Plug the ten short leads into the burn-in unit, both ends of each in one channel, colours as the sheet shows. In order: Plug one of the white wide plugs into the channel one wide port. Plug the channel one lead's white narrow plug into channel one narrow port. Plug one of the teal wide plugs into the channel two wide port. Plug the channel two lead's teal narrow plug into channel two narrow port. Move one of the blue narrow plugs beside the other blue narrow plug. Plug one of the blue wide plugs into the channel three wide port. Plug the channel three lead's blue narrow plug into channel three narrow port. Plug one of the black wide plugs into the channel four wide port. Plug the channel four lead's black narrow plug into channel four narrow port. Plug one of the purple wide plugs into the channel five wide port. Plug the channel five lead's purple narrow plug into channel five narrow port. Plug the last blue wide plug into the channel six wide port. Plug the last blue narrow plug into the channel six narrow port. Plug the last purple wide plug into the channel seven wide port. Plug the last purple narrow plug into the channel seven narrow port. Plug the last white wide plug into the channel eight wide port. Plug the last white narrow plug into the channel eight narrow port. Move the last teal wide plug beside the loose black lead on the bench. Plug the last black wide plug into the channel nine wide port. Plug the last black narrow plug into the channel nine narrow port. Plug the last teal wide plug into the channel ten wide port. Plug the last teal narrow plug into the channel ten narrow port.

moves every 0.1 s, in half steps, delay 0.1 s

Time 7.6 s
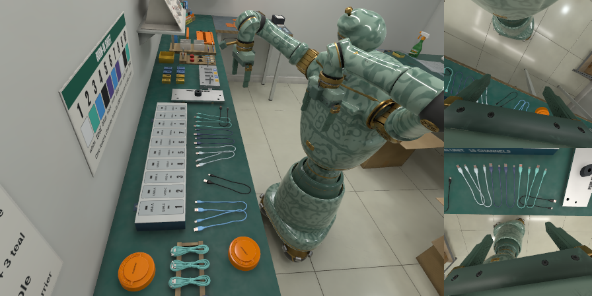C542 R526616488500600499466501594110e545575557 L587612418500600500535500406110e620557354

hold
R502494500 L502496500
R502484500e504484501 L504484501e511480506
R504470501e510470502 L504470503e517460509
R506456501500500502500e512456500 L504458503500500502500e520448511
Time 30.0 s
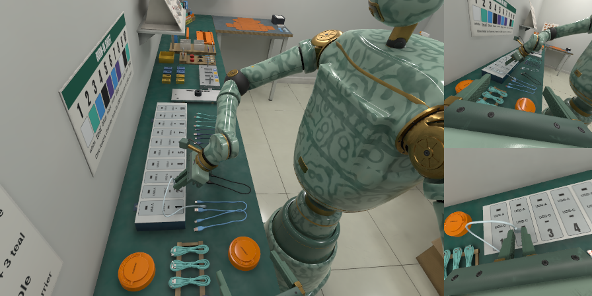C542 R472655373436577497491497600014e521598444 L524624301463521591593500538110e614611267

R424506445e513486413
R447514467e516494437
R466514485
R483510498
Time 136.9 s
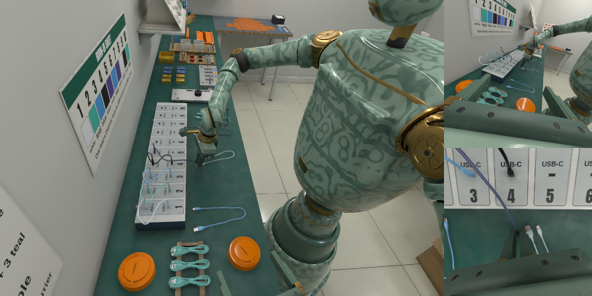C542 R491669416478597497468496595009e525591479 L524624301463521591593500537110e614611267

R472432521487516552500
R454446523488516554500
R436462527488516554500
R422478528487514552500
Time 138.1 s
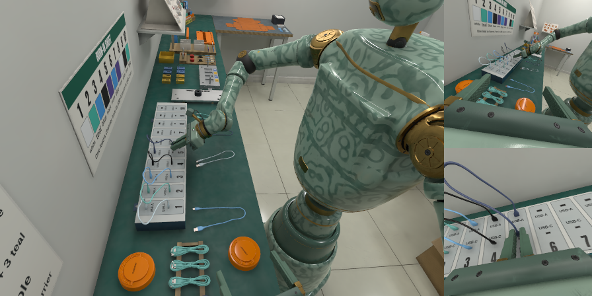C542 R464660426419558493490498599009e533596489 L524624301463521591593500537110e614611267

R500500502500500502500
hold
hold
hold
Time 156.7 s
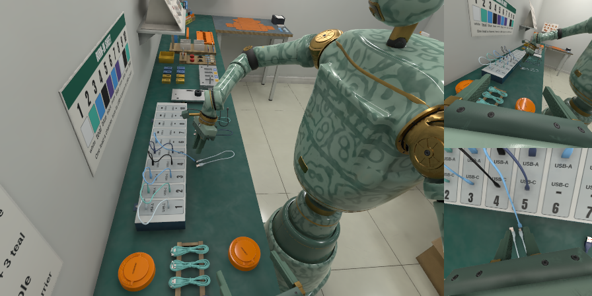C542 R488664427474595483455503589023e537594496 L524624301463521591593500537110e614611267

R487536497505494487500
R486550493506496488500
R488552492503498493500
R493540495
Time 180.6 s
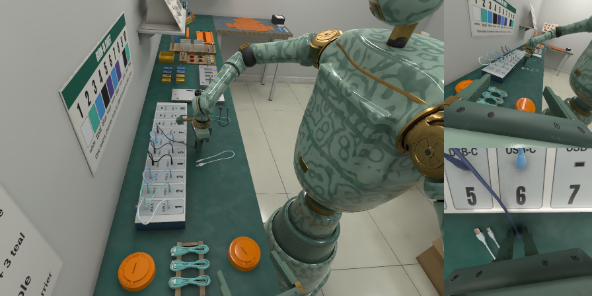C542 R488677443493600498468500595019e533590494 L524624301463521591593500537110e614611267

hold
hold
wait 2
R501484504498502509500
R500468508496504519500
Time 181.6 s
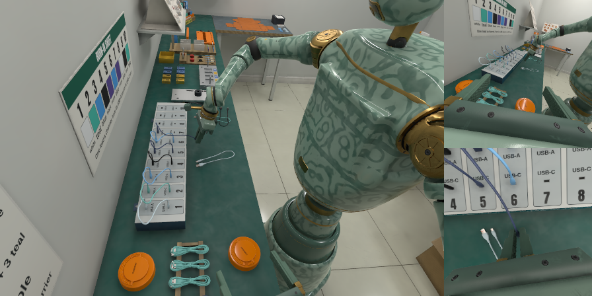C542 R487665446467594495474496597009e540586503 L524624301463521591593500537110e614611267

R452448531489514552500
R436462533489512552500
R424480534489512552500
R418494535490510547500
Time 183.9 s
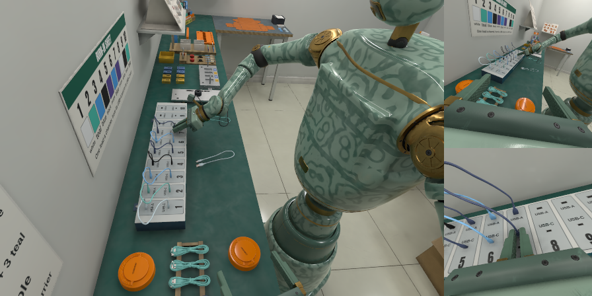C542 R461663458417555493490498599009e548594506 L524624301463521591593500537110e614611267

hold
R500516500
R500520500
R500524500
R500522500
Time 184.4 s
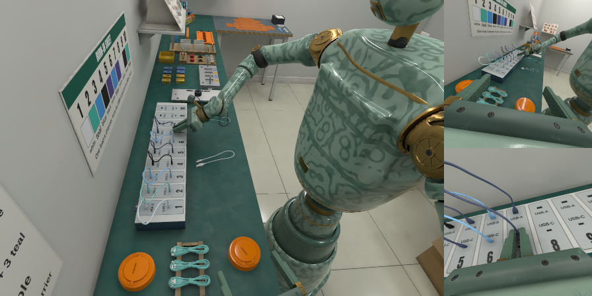C542 R461664458417555493490497599009e548595505 L524624301463521591593500537110e614611267

hold
hold
R500514500
R502506500
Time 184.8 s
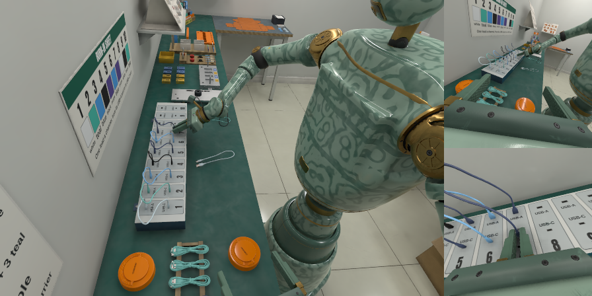C542 R461664458416554493490497600009e548596505 L524624300463521591593500537110e614611267

R502504500
hold
hold
R500498500500500500500
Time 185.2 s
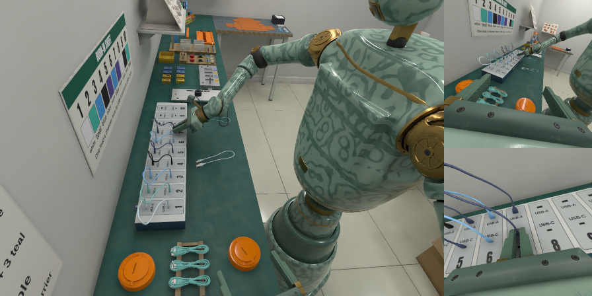C542 R461664458417556493490498599009e548595505 L524624301463521591593500538110e614611267

hold
hold
hold
R502498500500500500514
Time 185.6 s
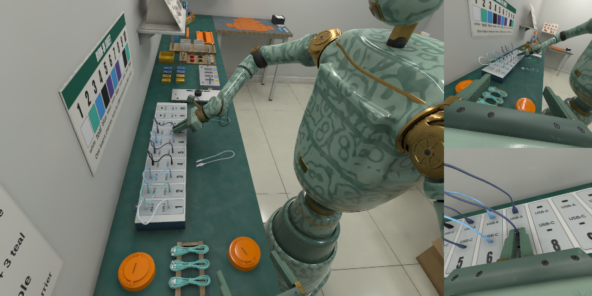C542 R461664458417556493490498600009e548595505 L524624301463521591593500537110e614611267

hold
hold
hold
R506498501
R523488503502498500500
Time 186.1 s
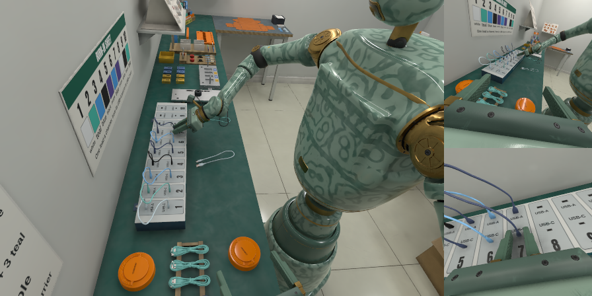C542 R461664457417556493490498600023e548595505 L524624301463521591593500537110e614611267

R546472502510494498500
R571452498521486495500
R582444492536474494500
R577450485548464493500
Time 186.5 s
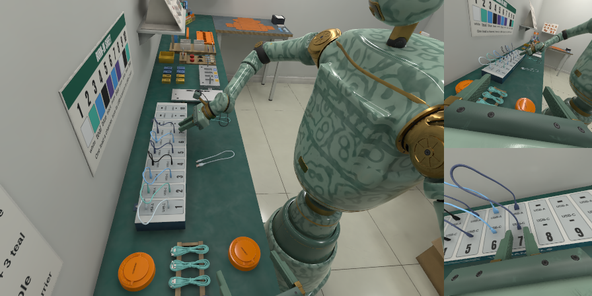C542 R470658457419558493485491598023e552590510 L524624301463521591593500537110e614611267

R561462480554456496500
R546474475555450500500
R537482473556446504500
R531488473557446506500
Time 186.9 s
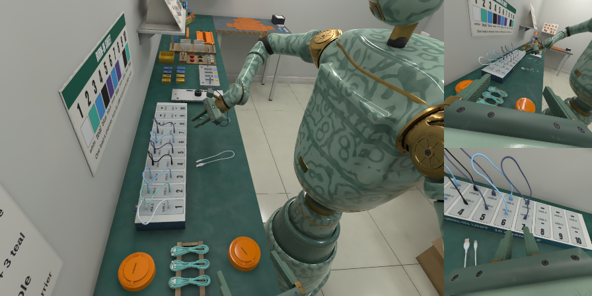C542 R484650453424564491453454576023e555582515 L524624301463521591593500537110e614611267

R526490471555446508500e489490496
R524490470554446512500e487492495
R522492470555446514500
R522494470555446514500
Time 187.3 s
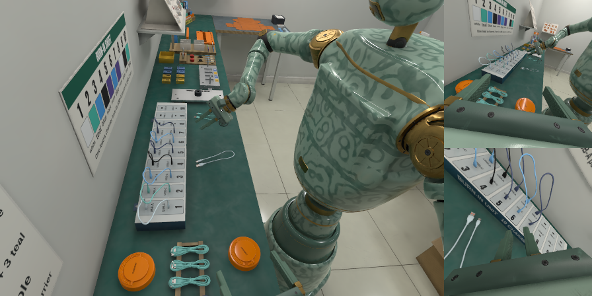C542 R489648447424564488437432536023e554581514 L524624301463521591593500537110e614611267

R520494471553446515500
R518498471553448517500
R518498471553448519500
R518500471553448519500
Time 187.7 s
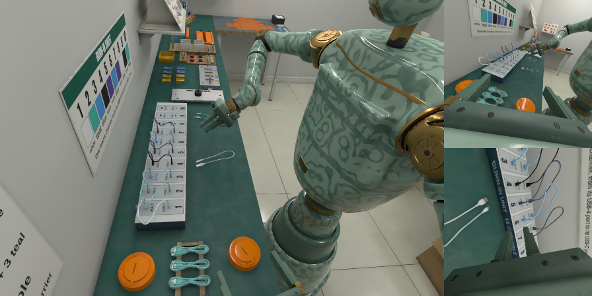C542 R493647441423562483440422482023e551581513 L524624301463521591593500537110e614611267

R518502471553446519500
R516504472552448521500e481496488
R517508474552448521500e478496486
R515512474552448523500e478500484
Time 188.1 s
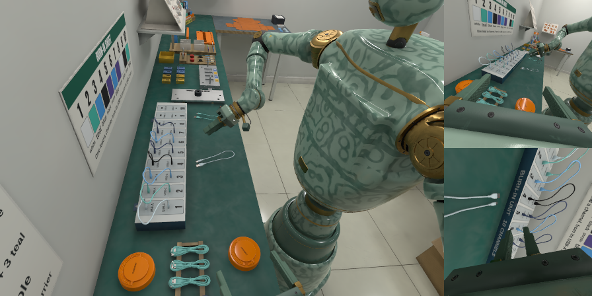C542 R497647434423559477471435430023e547581510 L524624301463521591593500537110e614611267

R513518477553448525500e480504482
R511526477551448525500e477504481
R510538479549448526500
R506554480547448526500e483522477
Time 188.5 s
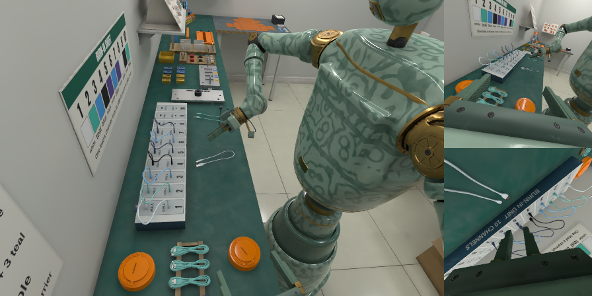C542 R499651430423557471506462408023e543582507 L524624301463521591593500537110e614611267

R498564482543454525500e488534476
R496572484534462521500e494544475
R493566487524474515500e492538475
R492548492512486508500
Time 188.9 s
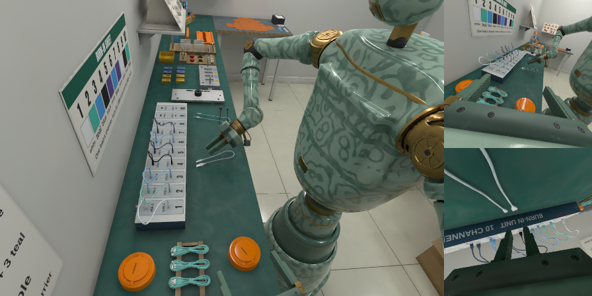C542 R499666426425554462544498410023e540590501 L524624301463521591593500538110e614611267

R495528495505496503500
hold
R500502500500500500500
hold
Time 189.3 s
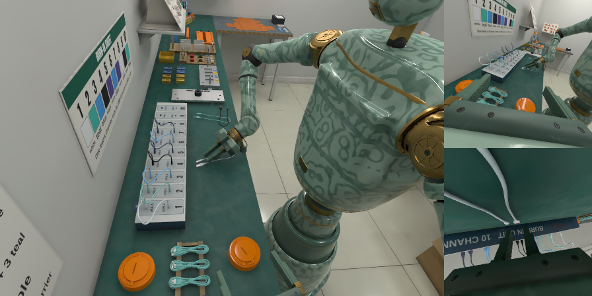C542 R498671425425554461547502412023e539592499 L524624301463521591593500537110e614611267

hold
hold
R493506497
R486516493
R481522490
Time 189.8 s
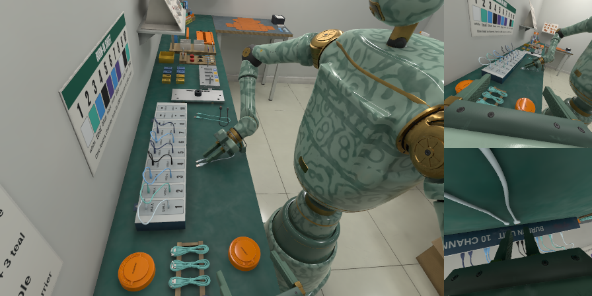C542 R497672424425554461547502412023e539593498 L524624301463521591593500537110e614611267

R482524492
R487520495
R493512495
R495510497500500500500
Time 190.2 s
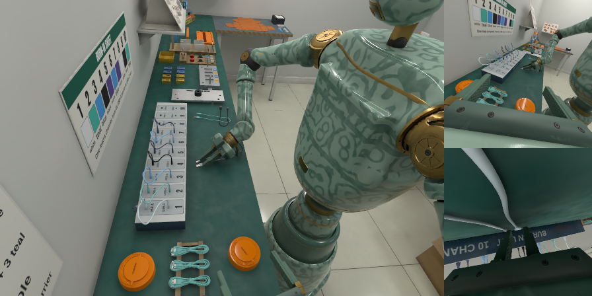C542 R494676423425553461547502412023e537595495 L524624301463521591593500537110e614611267

hold
hold
hold
R498500500500500500500
hold
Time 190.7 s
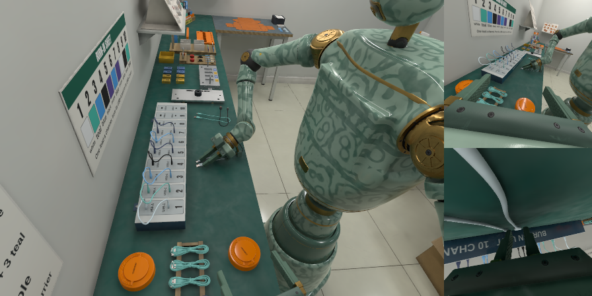C542 R494676423424553462547503412023e537596495 L524624301463521591593500537110e614611267

hold
hold
hold
R500500500500500500500
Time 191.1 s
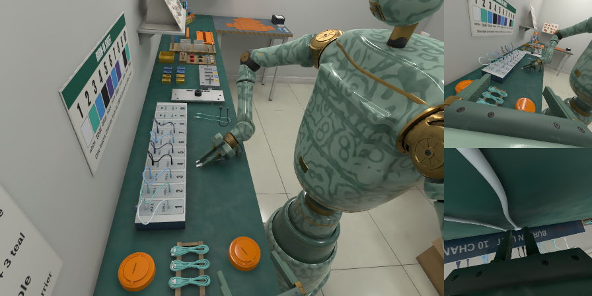C542 R493676423424553462547503412023e537596495 L524624301463521591593500538110e614611267

hold
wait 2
R500500500500500500533
hold
hold
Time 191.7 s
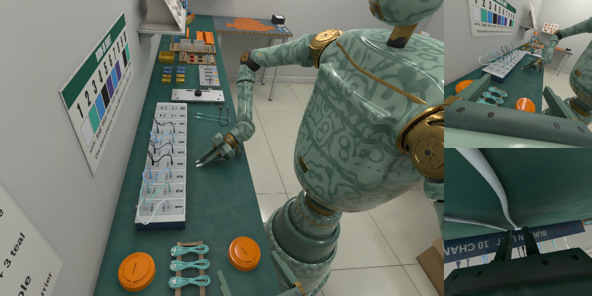C542 R493676423424553462547504412028e537596495 L524624301463521591593500537110e614611267

hold
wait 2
R500496502500500498500
R502490502497498497500
R511482504497498497500
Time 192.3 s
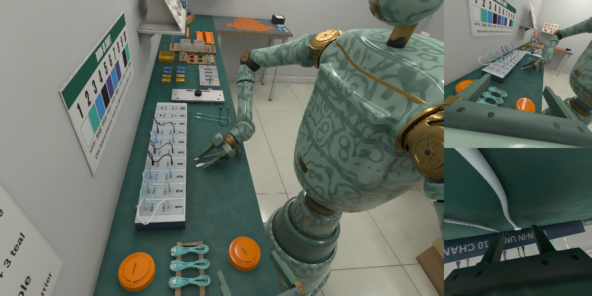C542 R493675423425553461547503412056e537595495 L524624301463521591593500537110e614611267

R518478508
R517484511
R512492508
R507496503
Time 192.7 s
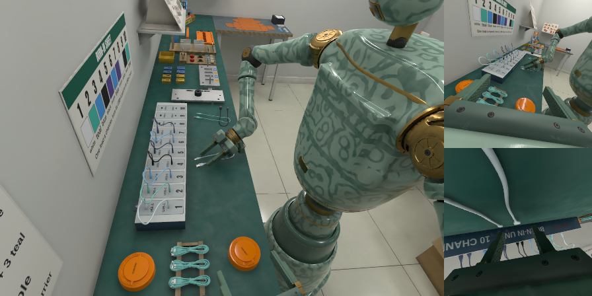C542 R496672424425554460548502412056e539593498 L524624301463521591593500537110e614611267

hold
hold
hold
hold
R500500500500500500467
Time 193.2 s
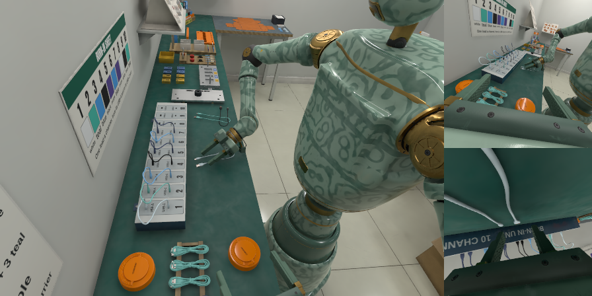C542 R497672424426554460548501412056e539593499 L524624301463521591593500537110e614611267

hold
hold
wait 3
R495506497
R490514494
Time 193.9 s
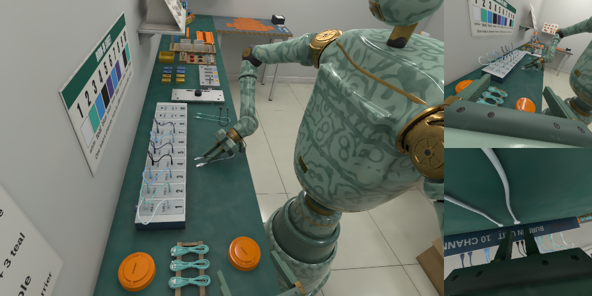C542 R497672424426554460548501412023e539593499 L524624301463521591593500537110e614611267

R486520491500502500500
R486522491
R488516492
R493510497
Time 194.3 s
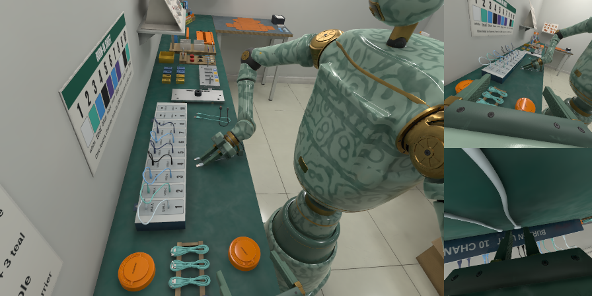C542 R494676423425554461547501412023e538596495 L524624301463521591593500538110e614611267

R498504498500500502500
hold
R500500500
hold
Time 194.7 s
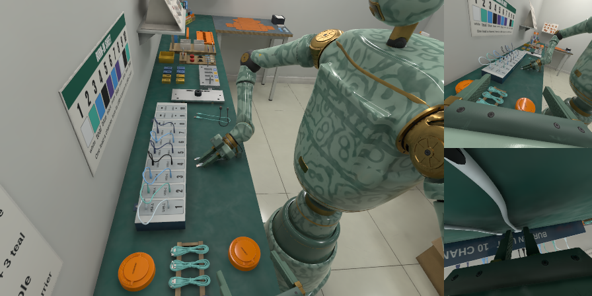C542 R493677422425553461547502412023e538597494 L524624301463521591593500537110e614611267

R500500502500500500477
hold
R500500500
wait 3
R500478500
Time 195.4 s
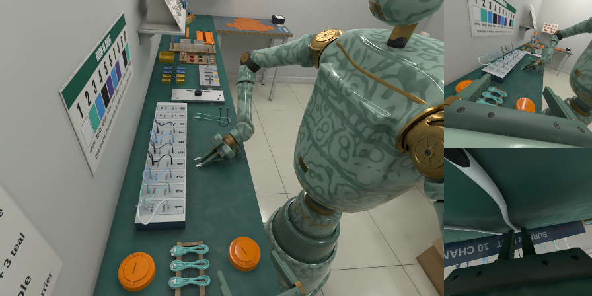C542 R493677422425553461547502412014e538597494 L524624301463521591593500537110e614611267

R500452498497502497500
R500426498485512487500e500456527
R502412500472526476500
R502410500463538465500
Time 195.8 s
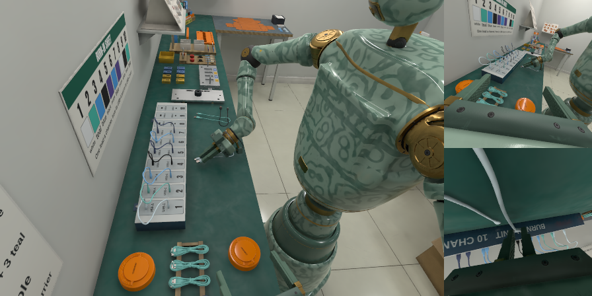C542 R493666422426555462541493409014e538589500 L524624301463521591593500537110e614611267

R502418500458544460500
R500426500457548463500
R500430502457550463500
R502434502457552463500
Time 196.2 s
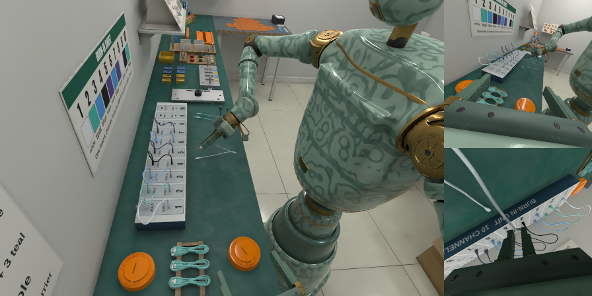C542 R493650422430564468504458409014e541582505 L524624301463521591593500537110e614611267

R500436502457554465500e497472507
R498442502459556466500
R497444503459558466500
R499448504459558466500
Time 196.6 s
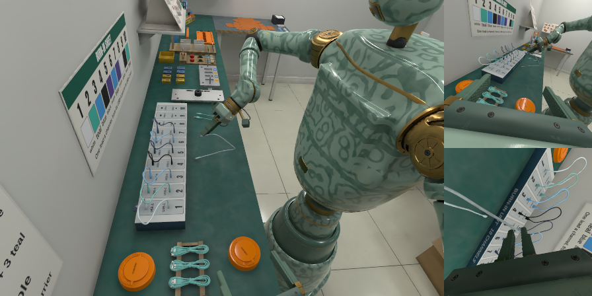C542 R493637423435571473459437434014e540577506 L524624301463521591593500537110e614611267

R499450506462560468500
R497454507462562470500
R495456505463562472500
R495458507463564474500
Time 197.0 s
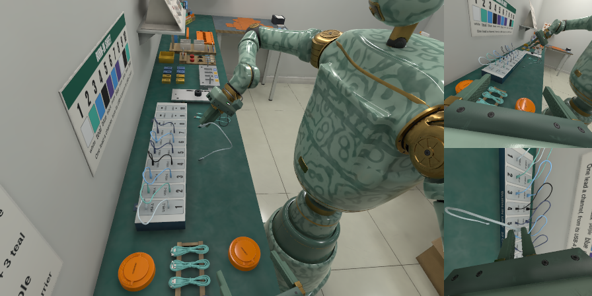C542 R493628424440577479428436473014e539575505 L524624301463521591593500537110e614611267

R496458511464566475500
R496462519466566477500
R496464528466568477500e504474507
R496468538466568479500e514474517
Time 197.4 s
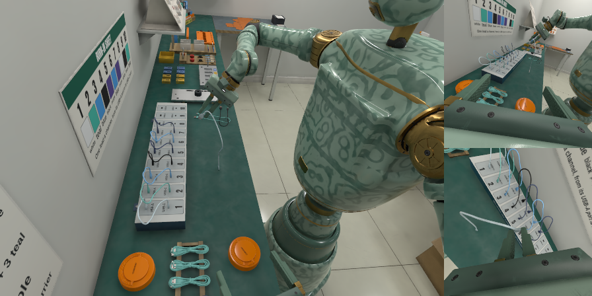C542 R492619426445582485418449526014e538571505 L524624301463521591593500537110e614611267

R497472550467568483500e524476523
R499478566468568485500
R498484582468566487500
R500496598472562492500
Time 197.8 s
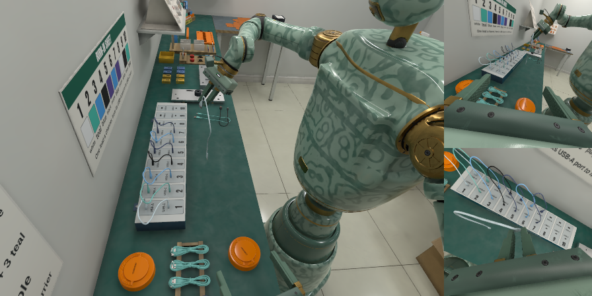C542 R491613438450586491442474577014e546566512 L524624301463521591593500537110e614611267

R501508611474556496500
R501526613477550497500
R501546604479546499500
R503578575484534504500
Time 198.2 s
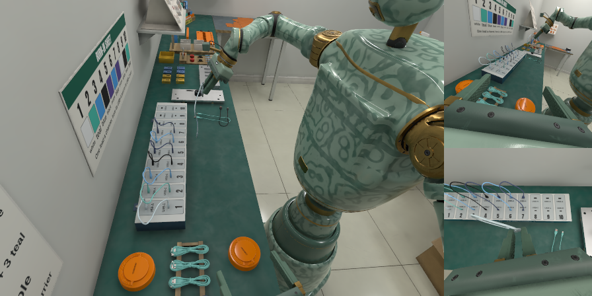C542 R492616461449586495477492597014e565565522 L524624301463521591593500537110e614611267

R502604545491520506500
R492618518495508505500
R477620505497502505500
R453610500499498504500
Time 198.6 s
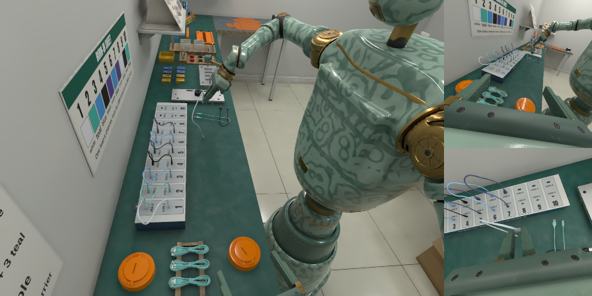C542 R491638470446584497491498600014e565570522 L524624301463521591593500538110e614611267

R428594500e433538466
R404568501e423530458
R384538502502500500500e419524451
R375516502502500498500
